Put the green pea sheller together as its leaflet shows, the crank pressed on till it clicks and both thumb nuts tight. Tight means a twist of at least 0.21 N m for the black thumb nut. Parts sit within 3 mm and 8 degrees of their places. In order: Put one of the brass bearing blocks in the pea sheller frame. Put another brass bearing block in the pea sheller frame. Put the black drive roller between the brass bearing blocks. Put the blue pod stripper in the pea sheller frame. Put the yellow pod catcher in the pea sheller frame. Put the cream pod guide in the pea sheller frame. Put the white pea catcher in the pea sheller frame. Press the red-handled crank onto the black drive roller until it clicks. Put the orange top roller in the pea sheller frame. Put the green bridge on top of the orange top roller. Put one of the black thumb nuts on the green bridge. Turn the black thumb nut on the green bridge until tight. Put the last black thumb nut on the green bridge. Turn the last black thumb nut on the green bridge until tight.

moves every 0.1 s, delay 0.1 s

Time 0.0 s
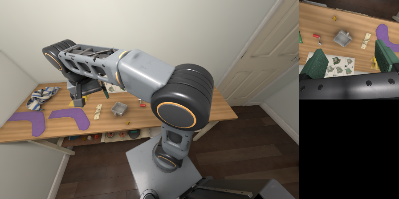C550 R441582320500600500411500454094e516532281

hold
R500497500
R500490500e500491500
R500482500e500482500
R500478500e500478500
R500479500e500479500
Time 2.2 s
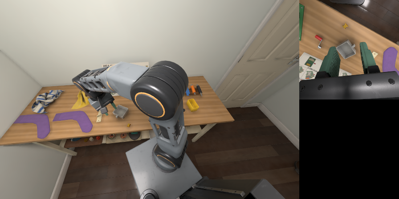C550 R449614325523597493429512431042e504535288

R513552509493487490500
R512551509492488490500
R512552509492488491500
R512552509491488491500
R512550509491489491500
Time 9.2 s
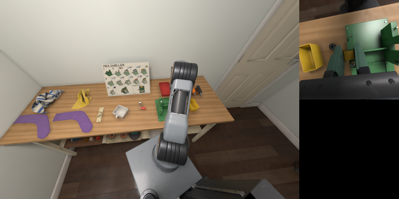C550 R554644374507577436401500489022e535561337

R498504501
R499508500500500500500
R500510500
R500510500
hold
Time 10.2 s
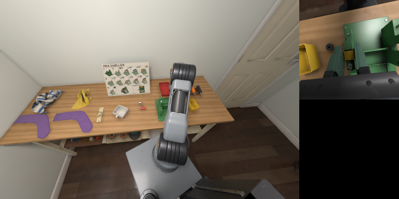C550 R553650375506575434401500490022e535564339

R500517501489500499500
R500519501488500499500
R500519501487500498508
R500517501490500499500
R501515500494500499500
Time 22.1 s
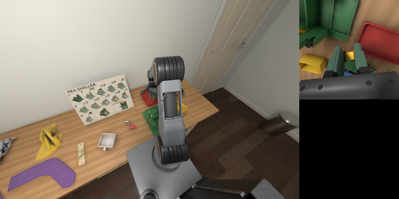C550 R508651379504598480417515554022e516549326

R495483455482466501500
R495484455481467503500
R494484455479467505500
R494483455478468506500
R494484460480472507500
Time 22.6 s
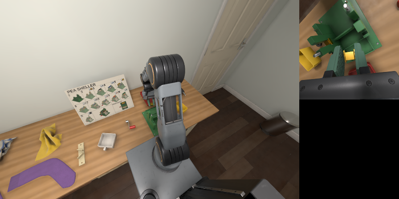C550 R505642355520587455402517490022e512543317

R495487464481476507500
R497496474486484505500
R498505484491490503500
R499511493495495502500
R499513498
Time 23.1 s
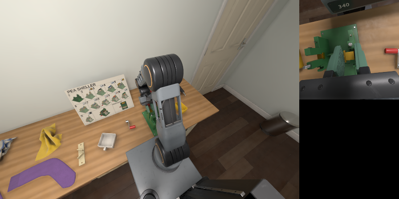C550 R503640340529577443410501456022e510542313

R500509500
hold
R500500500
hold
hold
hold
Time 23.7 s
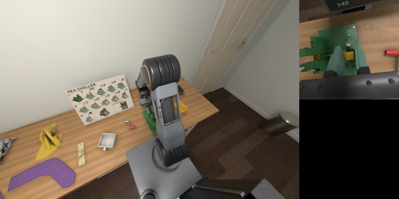C550 R503643340529576442410500456022e509543315

R501501499
R502503498499500499500
R502506499
R500509500
R500510500
R500509500
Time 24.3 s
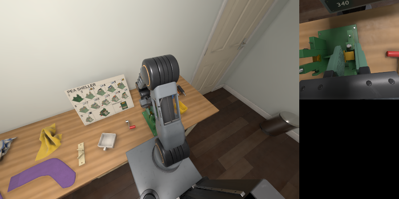C550 R504646340529575441410500456022e508544317

R500506500
R500502500
hold
hold
R500504500497500499508
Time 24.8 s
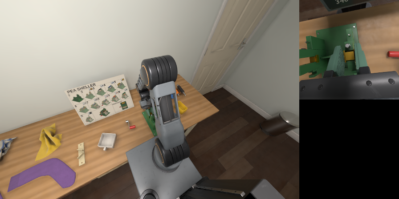C550 R504648340529576441410500456022e507545319

R500509500494500498500
R499514501492500496500
R499516501490500495500
R499518501489500494508
R499518501490500495500
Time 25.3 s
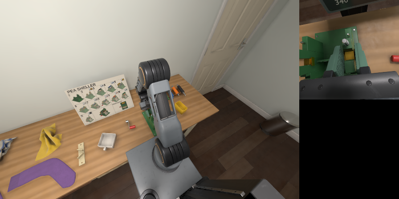C550 R503654340534565432410500456023e504552327

R499517501493500496508
R499515500495500498500
R499513500498500499500
R499511500
hold
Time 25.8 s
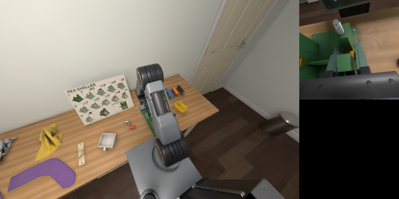C550 R503663340537556426410500456023e500563335

hold
hold
R499502499500500500510
R499502499500500500509
hold
hold
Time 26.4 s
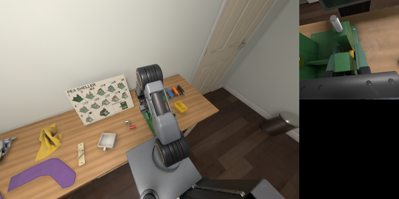C550 R503663340537555426410501456023e500564336

hold
hold
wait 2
R500493501
R500485501
R500475500502500501500
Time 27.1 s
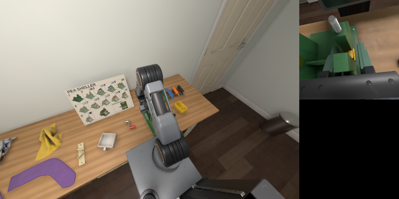C550 R503663340537556426410500456032e500563335

R500466500505500503500
R499462501513500507500
R499462504521500510511
R502467507523500511500
R506474511520501510500
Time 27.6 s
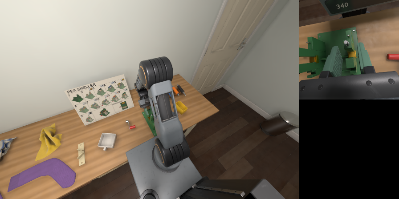C550 R502645341531572438410500456032e507546320

R515485521515501507500
R525495531512500503500
R532502538509500501500
R535506540508501500500
R537509541508501500500
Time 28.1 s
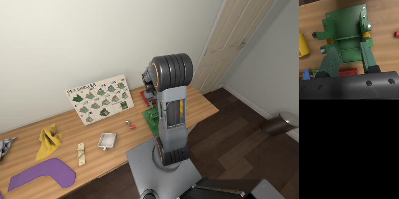C550 R512639354522589460410503457043e515540311

R537511542508501500500
R536514541507501500500
R536516541507500500500
R536517541508500500500
R536517541508501500500
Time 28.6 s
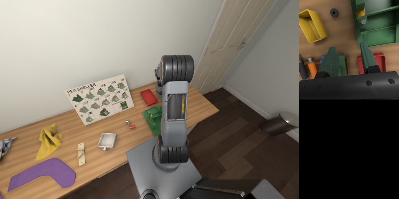C550 R532645375520594472409508459043e522546323

R536517540508501500500
R536517541508501501500
R536517541508501501500
R535517540508501500500
R535518541508500500500
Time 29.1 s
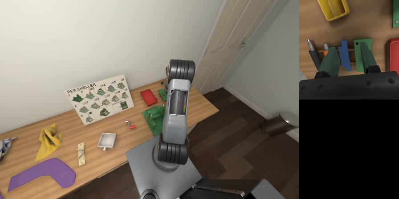C550 R551653397518597485408512463043e531558335

R535518541508500501500
R536518541508501501500
R535517540507501500500
R532516537507501500500
R527514532506501501500
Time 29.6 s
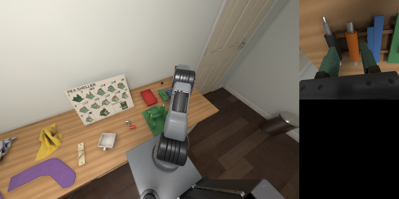C550 R570662419517599498407516466043e541577346

R520511523505500501500
R512508514503500500500
R505504506
R501502502501500500500
hold
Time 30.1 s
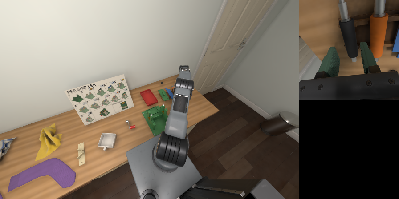C550 R580666429516599505407517468043e546593350

hold
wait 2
R499500501
hold
R499500500
hold
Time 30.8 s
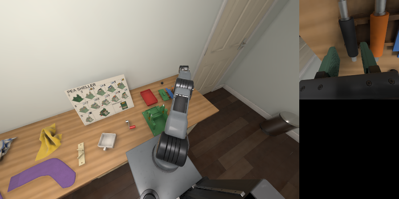C550 R580666430516599506407517468043e546593350

hold
hold
R500504500
R500509500
R501515500
R502519500
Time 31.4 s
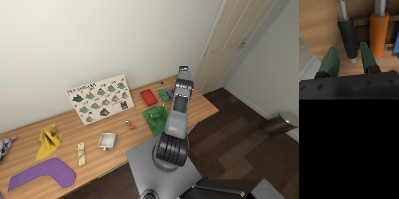C550 R580668430516599506407517468043e546594350

R503520500
R503519501
R502515501
R502511501
R501506500
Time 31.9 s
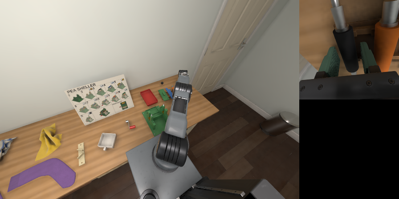C550 R581678430516599505407517468043e547602351

hold
R500500500
R500500500500500500460
R500500500500500500460
R500500500500500500460
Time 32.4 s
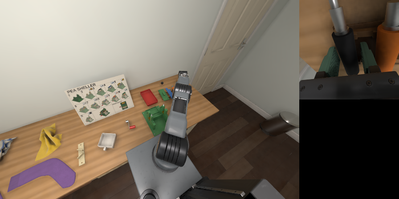C550 R581680430516599506407517468043e547603351

R500500500500500500460
R500500500
hold
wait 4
R499494500
R499487499
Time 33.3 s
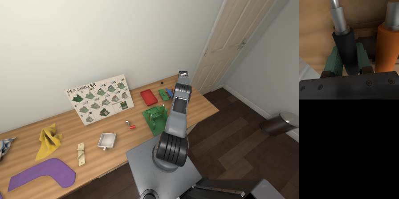C550 R581679430516599506407517468029e547603351

R496479495501503500500
R491474489501506501500
R482473478501511502500
R475475469501515503500
R470475463502518503500
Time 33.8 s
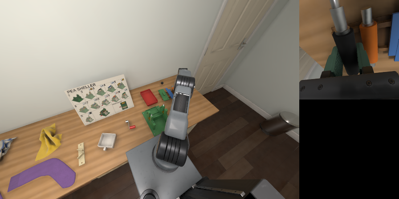C550 R575668423515599505403516480029e545587348

R469474460501520503500
R469474460501521504500
R469474460501520504500
R469475460501520503500
R469475461500520503500
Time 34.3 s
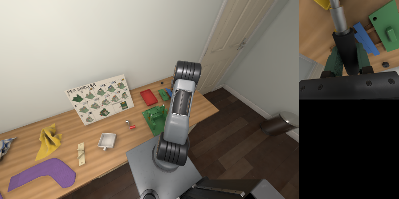C550 R559655402511599504402510516029e537559335

R468474461500520504500
R469475461500520504500
R469475461500520503500
R469475461500520503500
R467478460500521503500
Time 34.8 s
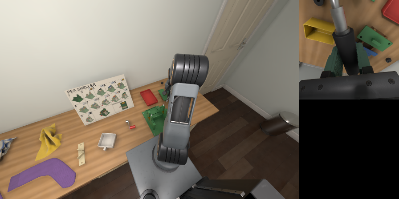C550 R542642381507600502414505551029e529542316

R467483458500521503500
R466492457499522503500
R466500458499522503500
R467505460499521503500
R471508464499519503500
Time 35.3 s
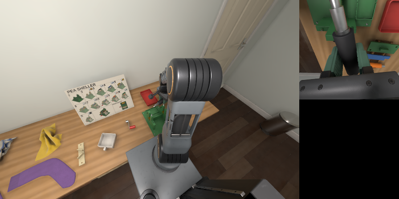C550 R524637358503600501441501580029e523534295

R479514474499514502500
R487518485499508502500
R494518494500504501500
R498514498
R500507500500500500500
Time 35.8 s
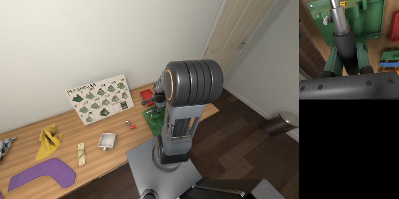C550 R516646348500600500456500590029e522533291

R500502500
hold
hold
hold
R500501500
R500502500
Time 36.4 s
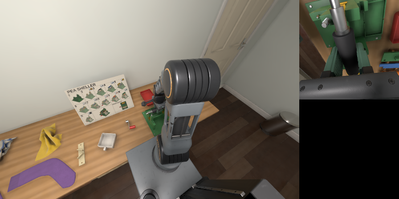C550 R516647348500600500456500590029e521533293

R500502499
R500503499
R500506499
R500508500
R500509500
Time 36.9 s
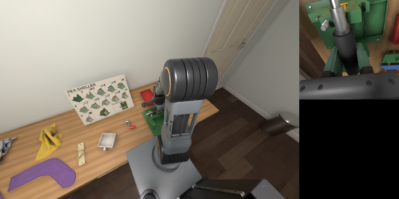C550 R516650348500600500456500590029e521534295

R500509500
hold
R500501500
hold
hold
R500504500
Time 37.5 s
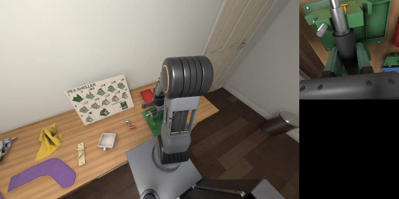C550 R516653348500600500456500590029e521535299

R500509500
R500515500
R500518500
R500517500
R500513500
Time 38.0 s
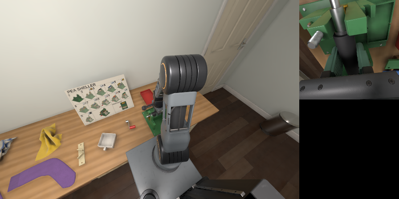C550 R516659348500600500456500590029e520537305

R500510500
R500507500
hold
R500501500
hold
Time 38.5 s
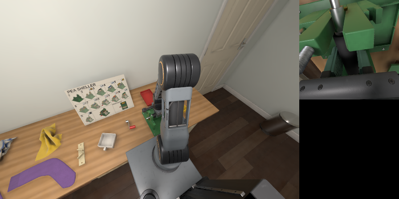C550 R516664348500600500456500590029e519539310

hold
R500501500500500500513
hold
hold
hold
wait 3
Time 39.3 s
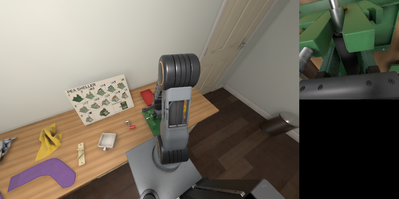C550 R516664348500600500456500590042e519539310

hold
hold
hold
R501500500
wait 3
R500494500
R500485500
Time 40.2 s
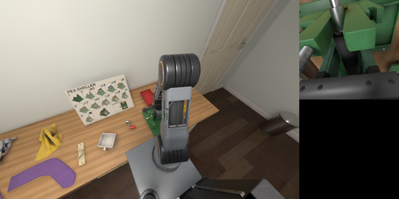C550 R516664348500600500456500590042e520539310

R500473499
R500463500
R500460502500501500500
R500464506500503500506
R500478516499508501500
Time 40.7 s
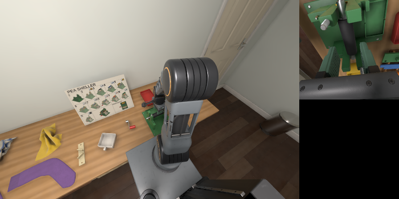C550 R516647348500600500457500590042e521534295

R499493527499514501500
R500505540500520500500
R502511547500525499500
R508516550500529500500
R516519549500531500500
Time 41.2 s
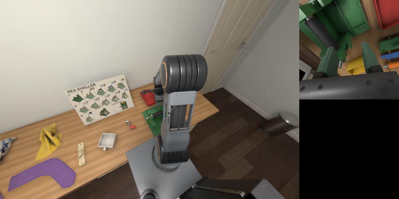C550 R517646367500600499490501599048e521537304

R524521546501531500500
R529522543501531500500
R531522541501530500500
R532523541501530500500
R531523541501530500500
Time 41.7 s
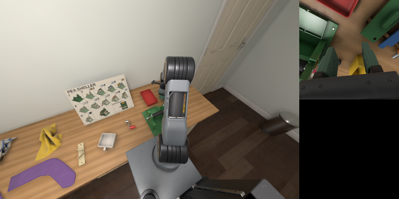C550 R530658390500600499545501589048e525549327

R532523541501531500500
R532522540501530499500
R531522539500529499500
R528520536500526500500
R523517530501522500500
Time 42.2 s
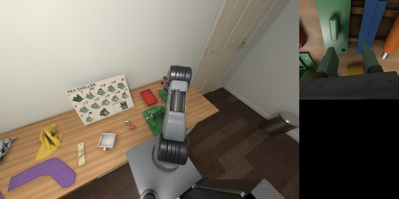C550 R547669412500600499585501552048e534569343

R517512521501516500500
R510507513501510499500
R505503506501505499500
hold
R500500500
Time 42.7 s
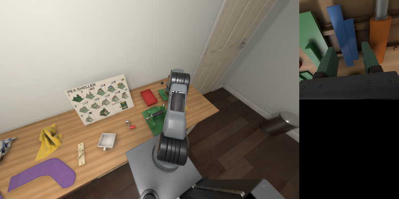C550 R554674420500600500595500533048e538582349

hold
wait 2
R499504501
R499508501
R499514501
R499517501
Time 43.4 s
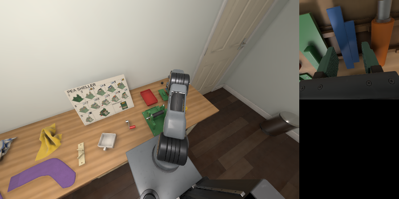C550 R553676420500600500594500533048e538583349

R499516500
R500510500
R500505500
hold
R500500500
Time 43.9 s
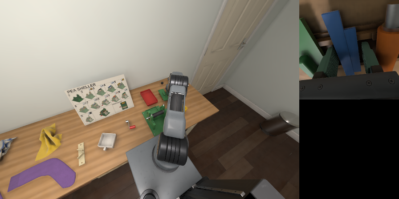C550 R553682420500600500594500533048e538587351

R500500500500500500460
R500500500500500500460
R500500500500500500460
hold
R500500500500500500461
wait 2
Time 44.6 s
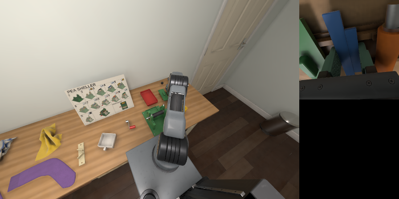C550 R553682420500600500594500533036e538587351

hold
R500494500
R500487500
R500476500
R500468499
R500462500
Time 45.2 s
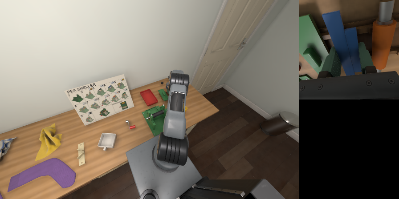C550 R553675420500600500594500533036e538584349

R500463500
R500472500
R500483500
R500492500
hold
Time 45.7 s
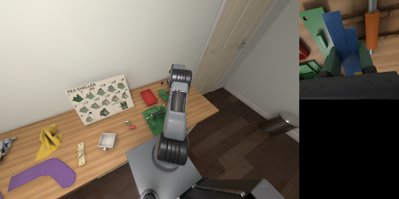C550 R553660420500600500594500533036e537575346

hold
hold
B497500500
B487500500
B473500500
B460500501
